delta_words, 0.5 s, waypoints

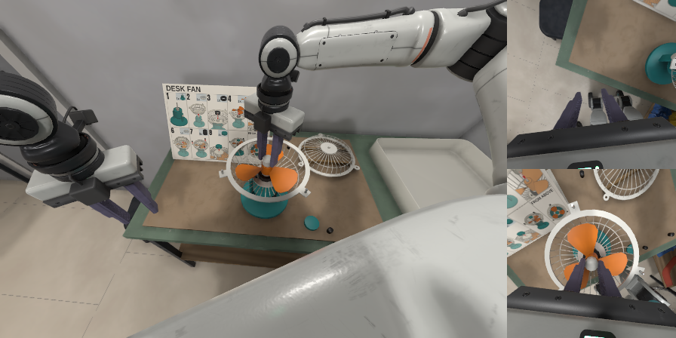R 41 356 325, 0 100 1, 75 0 -66, 30. L -260 360 164, 0 100 0, 91 0 42, 49. Base. Head -21 51. Camera 581, 0 78 63, 100 0 0

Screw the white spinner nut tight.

R cw 2 open 13 L right 0 B500500500
